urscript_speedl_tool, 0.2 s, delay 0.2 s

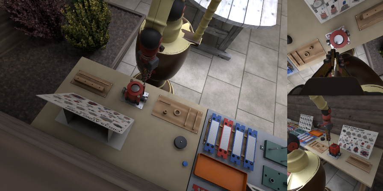R 69 733 446, 2 100 0, -69 1 72, 4. Base. Camera 1756, 8 91 42, 100 -8 0

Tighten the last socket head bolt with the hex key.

speedl(in_tool([-0.004, 0.012, 0.000, 0.02, 0.02, 2.21]), a=5)
rq_move(255)
set_base([0.000, 0.000, 0.00])
